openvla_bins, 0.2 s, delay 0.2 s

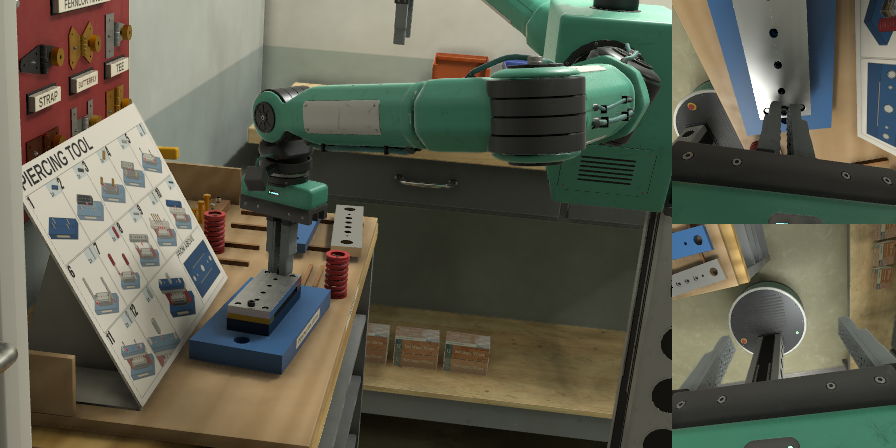R 125 -357 1853, -7 95 30, 16 -29 94, 110. L -76 55 1347, -6 95 31, -85 -21 48, 7. Base. Camera 566, 6 -95 -31

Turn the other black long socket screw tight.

128 128 128 128 128 128 255 128 128 128 123 201 152 1 128 128 128
